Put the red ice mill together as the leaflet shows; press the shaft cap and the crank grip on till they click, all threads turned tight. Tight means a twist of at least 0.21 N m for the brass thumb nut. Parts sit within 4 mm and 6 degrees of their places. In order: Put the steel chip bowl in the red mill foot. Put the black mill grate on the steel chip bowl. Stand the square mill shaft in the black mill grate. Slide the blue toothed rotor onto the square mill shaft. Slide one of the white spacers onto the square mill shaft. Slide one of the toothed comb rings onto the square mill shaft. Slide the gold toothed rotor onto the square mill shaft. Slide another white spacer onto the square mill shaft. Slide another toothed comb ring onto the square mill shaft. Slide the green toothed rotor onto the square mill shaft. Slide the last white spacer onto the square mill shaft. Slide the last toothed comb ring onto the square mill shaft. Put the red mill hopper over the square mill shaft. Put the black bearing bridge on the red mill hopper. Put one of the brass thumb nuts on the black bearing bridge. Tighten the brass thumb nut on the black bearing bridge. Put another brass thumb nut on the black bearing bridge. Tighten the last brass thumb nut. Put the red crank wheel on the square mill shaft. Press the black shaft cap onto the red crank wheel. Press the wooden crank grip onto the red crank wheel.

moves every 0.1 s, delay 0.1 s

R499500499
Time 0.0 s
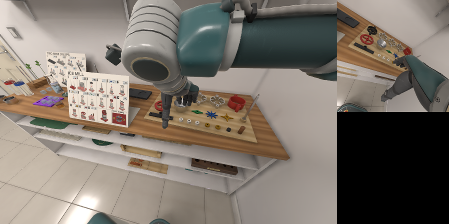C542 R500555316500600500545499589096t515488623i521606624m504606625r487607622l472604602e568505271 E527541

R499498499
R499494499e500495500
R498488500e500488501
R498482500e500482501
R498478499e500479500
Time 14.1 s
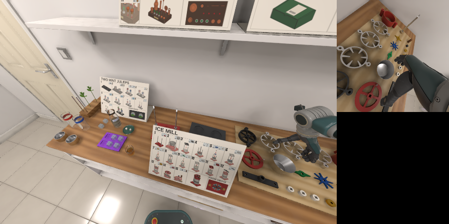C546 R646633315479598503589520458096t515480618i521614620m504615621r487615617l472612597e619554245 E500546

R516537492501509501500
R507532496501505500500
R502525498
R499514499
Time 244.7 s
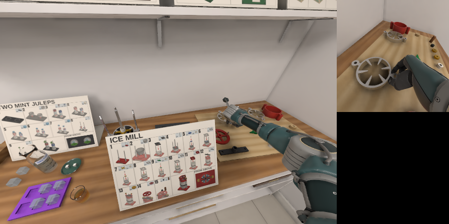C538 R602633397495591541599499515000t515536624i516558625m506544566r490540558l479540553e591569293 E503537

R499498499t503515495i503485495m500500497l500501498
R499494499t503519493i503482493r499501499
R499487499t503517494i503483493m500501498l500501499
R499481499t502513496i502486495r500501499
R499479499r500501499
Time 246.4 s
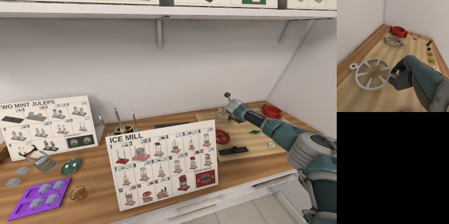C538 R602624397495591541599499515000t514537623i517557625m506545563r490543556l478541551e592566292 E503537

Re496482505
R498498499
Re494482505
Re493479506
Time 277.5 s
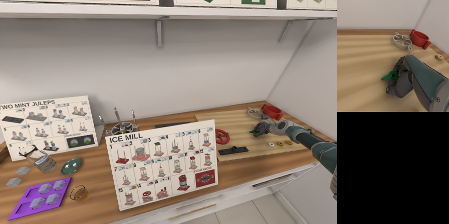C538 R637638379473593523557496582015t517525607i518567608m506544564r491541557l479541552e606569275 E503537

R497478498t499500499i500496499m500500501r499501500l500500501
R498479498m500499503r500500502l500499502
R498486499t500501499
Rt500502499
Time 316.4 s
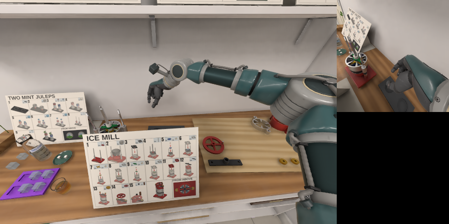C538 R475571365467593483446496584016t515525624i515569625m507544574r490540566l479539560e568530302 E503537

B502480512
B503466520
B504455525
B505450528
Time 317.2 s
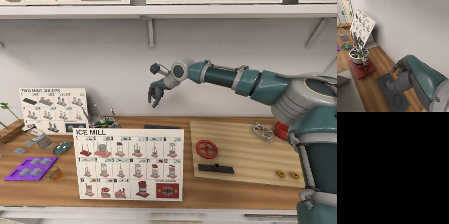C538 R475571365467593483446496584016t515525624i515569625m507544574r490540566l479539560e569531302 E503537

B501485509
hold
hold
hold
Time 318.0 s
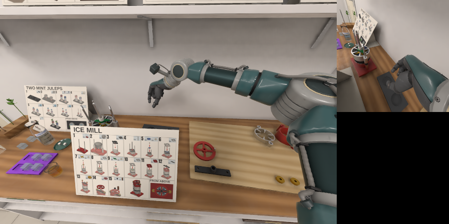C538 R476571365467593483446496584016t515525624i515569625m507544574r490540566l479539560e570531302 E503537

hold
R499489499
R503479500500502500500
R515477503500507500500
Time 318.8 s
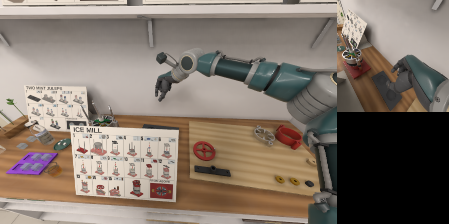C538 R486564368464593489460496592016t515525624i515569625m507544574r490540566l479539560e576526298 E503537

R543517510499520500500t500498500i500501500e520499485
R545516509500519500500e520499485
R546516508500519500500i500501500e519500485
R547515507500520500500
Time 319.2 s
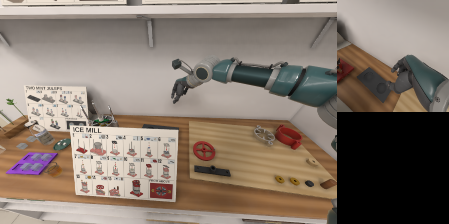C538 R504571373462592498487497599018t515524624i515570625m507544574r490540566l479539560e585525291 E503537

R547516506500520499500
R548515504500520499500
R549515503500519500500e516504485
R550516501500519500500
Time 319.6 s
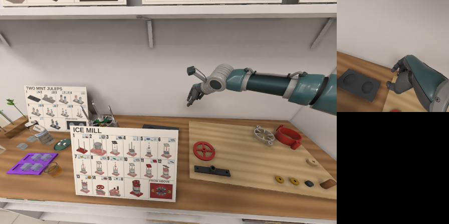C538 R524577376462592509515497599019t515523624i515570625m507544574r490540566l479539560e592526285 E503537

R551516500500519500500
R551515499500520500500
R551516498499520500500
R551516496499520500500e516517487
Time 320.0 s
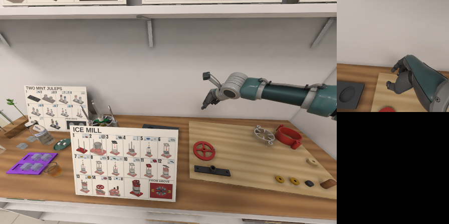C538 R546584377465592519542497591019t515523624i515570625m507544574r490540566l479539560e599529278 E503537

R552516495500520500500e516517486
R552516493500519500500e514514486
R551515492500519500500
R551516490500520499500e513518486
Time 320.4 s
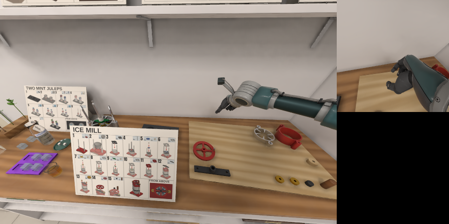C538 R567590376471592527565498576019t515523624i515570625m507544574r490540566l479539560e606535272 E503537

R551516488500520500500
R552516487500520500500
R551515486500520500500
R549515485500519500500
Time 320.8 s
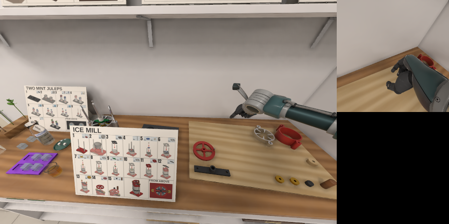C538 R589597372479592534584499555019t515523624i515570625m507544574r490540566l479539560e611541266 E503537

R548515484500519500500e506507489
R548516482500520500500e505505490
R548515481500520500500e506511489
R547515479500520500500e506515490
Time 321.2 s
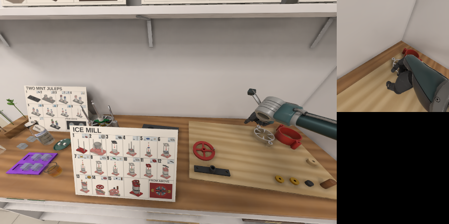C538 R610604366488591539595500530019t515523624i515570625m507544574r490540566l479539560e613544261 E503537

R547516478500520500500
R545517479500519499500
R542519480500518499500
R532524484500514500500
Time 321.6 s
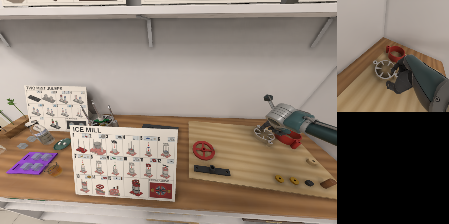C538 R630611358499591540600500502019t515523624i515570625m507544574r490540566l479539560e615550258 E503537

R521529489500509500500
R510529494500505500500
R503523497e497503509
R499513498
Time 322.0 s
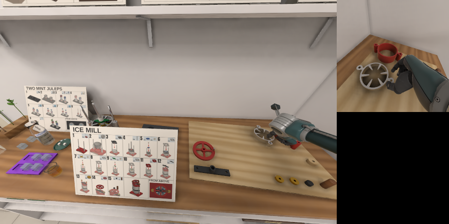C538 R641622354505592540599500487019t515523624i515570625m507544574r490540566l479539560e615553258 E503537

hold
hold
hold
hold
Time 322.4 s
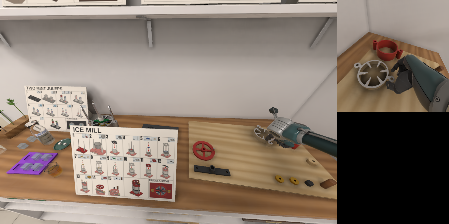C538 R641626353505592540599500487019t515523624i515570625m507544574r490540566l479539560e615553260 E503537

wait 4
R498498500
hold
hold
hold
R500507499
R501514500501499499500
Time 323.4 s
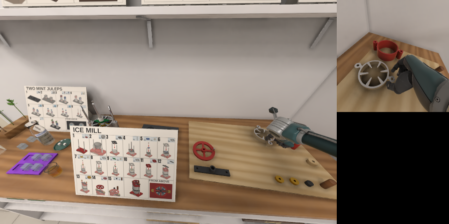C538 R641626354505592540599500487019t515523624i515570625m507544574r490540566l479539560e615553260 E503537

R500518500e499511505
R500515499e500512504
R499508499
R499502499
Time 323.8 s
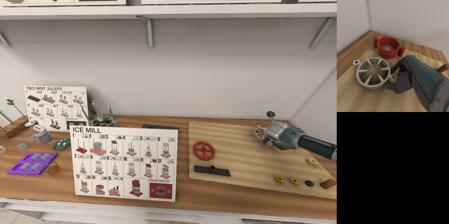C538 R641632354506591541599499488019t515523624i515570625m507544574r490540566l479539560e614556261 E503537

hold
Rt500502500i500498500
Rt500504500i500495500
hold
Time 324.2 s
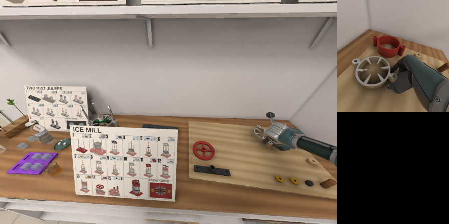C538 R641633354506591541599499488017t515524624i515569625m507544574r490540566l479539560e614557261 E503537

Rt500503500i500495500
Rt500503500i500495500
Ri500495500
Rt500503500i500495500
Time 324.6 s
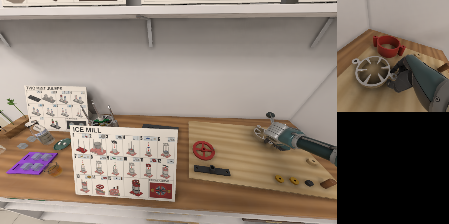C538 R641633354506591541599499488010t515528624i516563626m507544574r490540566l479539560e614557261 E503537

Rt500503500i501495500
Rt500503500i500496500
Rt500504501i500500499
Rt500505499i501493498m500500499
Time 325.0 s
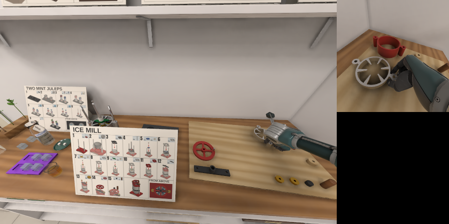C538 R641633354506591541599499488006t515531624i516559626m507544574r490540566l479539560e614557261 E503537

Rt501513495i503484494m500500497r500500497l500500498
Rt502518493i504479492l501500497
Rt501518493m500500497r500500497
R499499499t501516495i502483493m500500497r500500497l501501497
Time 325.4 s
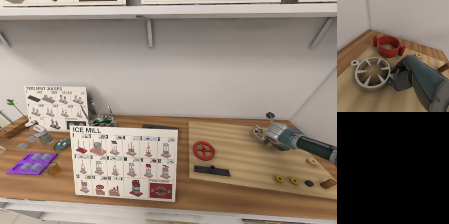C538 R641633354506591541599499488001t516533623i519556625m507544572r490540563l479539557e614557261 E503537

Rt501513496i499485494m500500497r500500497
Rm500500497r500500497l500500498
Rt504513496m500500497r500500497l500500498
R499500499m500500497l500500498
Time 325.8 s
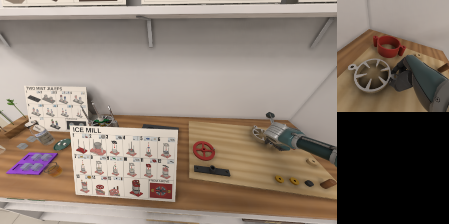C538 R641633354505591541599499488001t512534623i516555625m507544568r490540560l479539554e614557261 E503537

hold
Rm500500497r499501498l500501498
R499498499
R499494499t505515495i503484493m500501498
R499487499t504513496i503486494m500501498r500502499l500501499
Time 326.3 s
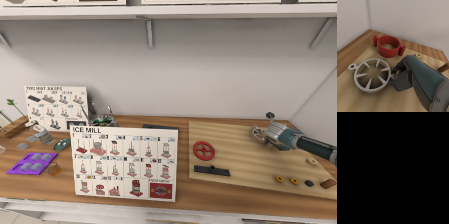C538 R641633354505591541599499488001t513534623i516555625m507544564r490541557l478541552e614557261 E503537

R499481499
R499480499
R499482499
R498488499t503515495i501484493
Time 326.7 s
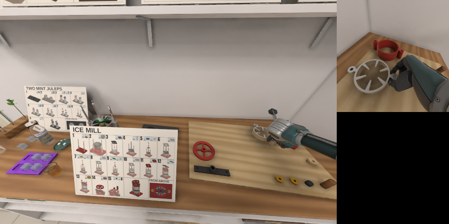C538 R641627354506591540599499488002t513533623i518555625m507545562r490542556l478541551e615556259 E503537

R499494499t504519493i502481491
Rt505522492i504478490
Rt506525490i505475487
Rt506528488i506472485
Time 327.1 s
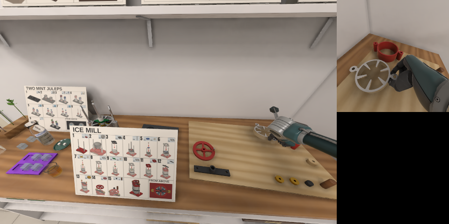C538 R641625354506591540599499488002t512533623i516555625m507545562r490542556l478541551e615555258 E503537

Rt507532486i507469483
hold
Rt507533485i506469482
R498497499
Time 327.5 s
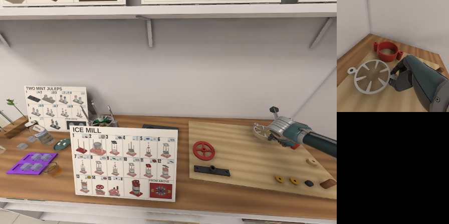C538 R641625354506591540599499488001t511533624i516553625m507545562r490542556l478541551e615555258 E503537

R498487499
R496475500
R487464502501496500500
R475460505501492500500t511533485i505470483e502491493
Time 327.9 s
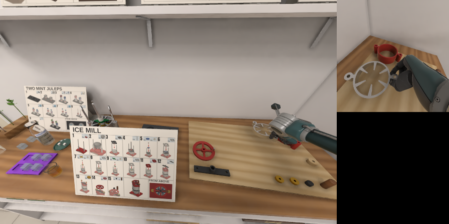C538 R640619354505591541599499488000t509534623i517553625m507545562r490542556l478541551e616554257 E503537

R461465508501488500500e501491495
R451472511501485500500e499491501
R447479512501482501500e498493504
R446478513501482501500
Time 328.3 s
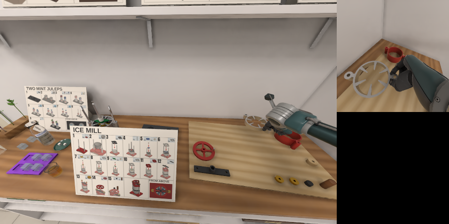C538 R624606358498591542600499506000t510533623i517552625m507545562r490542556l478541551e616551256 E503537

R446479512501482501500
R445478513501482501500
R445479512501482501500t512533484i506471483
R445480511501483501500e494491513
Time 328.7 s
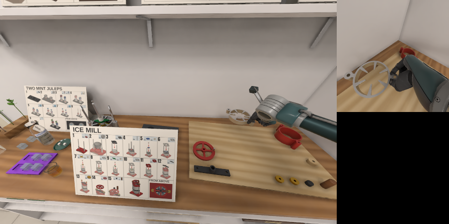C538 R602597364486591540595500532000t510533623i517552625m507545562r490542556l478541551e615548258 E503537

R445480510501484501500e493490514
R444479509501484501500e491490517
R444480507501485501500e490490517
R444480506501486501500e489489518
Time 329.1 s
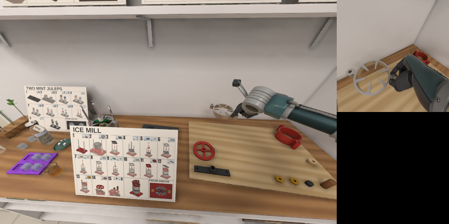C538 R579590368477590537585500552001t511533623i517553625m507545562r490542556l478541551e612544265 E503537

R443482504501487501500e487489520
R443482504501487501500e485488521
R443482502501488501500
R443482501501488501500
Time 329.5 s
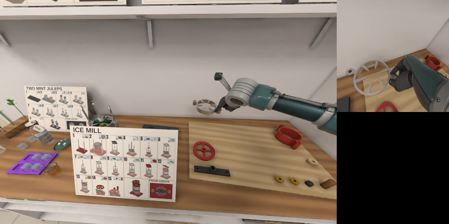C538 R556583370470590533574500567001t511533623i517553625m507545562r490542556l478541551e606539273 E503537

R442483500501489501500
R442483500500489501500e477486523
R442483499500490501500e476485522
R442483499501490501500e474487522
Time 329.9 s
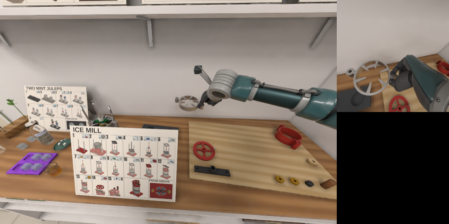C538 R532576370465589527563501578001t511533623i517553625m507545562r490542556l478541551e598534282 E503537

R442484498501490501500e473490522
R442484498500490501500t512534484i506472484e471490521
R442484497500490501500e470490520
R442484497500490501500e468491519
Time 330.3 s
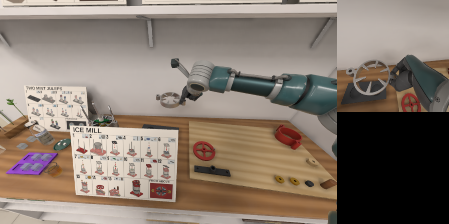C538 R509570369461589522551501586001t511533623i517553625m507545562r490542556l478541551e587528291 E503537

R442484496501490501500e467491518
R442485496501490501500e465493517
R442486495500491501500e463494516
R442488495500491501500e461495515
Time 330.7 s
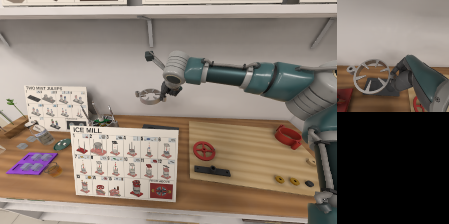C538 R485564368457589517539501592001t512533624i517553625m507545562r490542556l478541551e572524299 E503537

R441488495500491502500e460495513
R441489495501491502500
R441490494501491501500
R442491494500491501500
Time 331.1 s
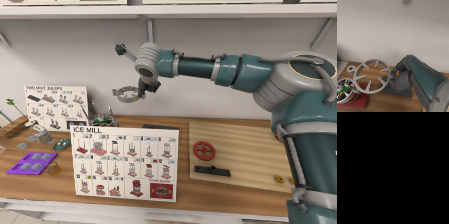C538 R462559366454588511527501596001t512533624i517553625m507545562r490542556l478541551e556522304 E503537

R441491493500491501500e454501506
R441492493500491501500e452500503
R442494493501491501500e452503502
R446498494500492501500e454508501
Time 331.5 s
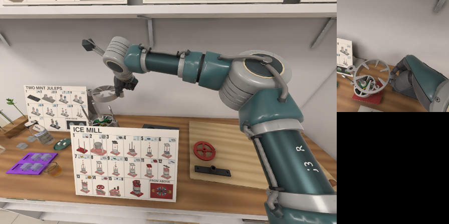C538 R438556363453588505514502599001t512533624i517553625m507545562r490542556l478541551e537522306 E503537

R459510495500494501500e466512501
R474520496e481514502
R489524498501499501500e493513504
R497519499e500511504
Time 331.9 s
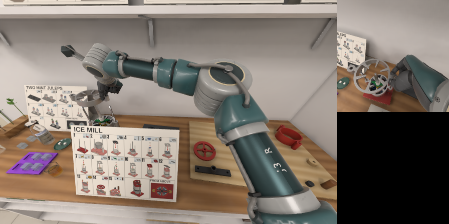C538 R423561362453588501507502600001t513533624i517553625m507545562r490542556l478541551e523526307 E503537

R500512499e503507502
R501503499500500501500e502503501
hold
hold
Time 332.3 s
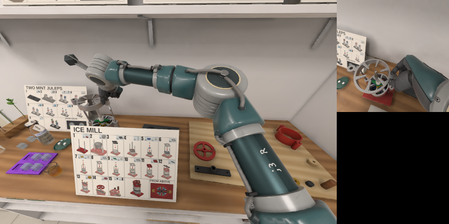C538 R422566362452588502506501600001t513533624i517553625m507545562r490542556l478541551e522528307 E503537

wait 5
R501500499
hold
hold
R501499498
hold
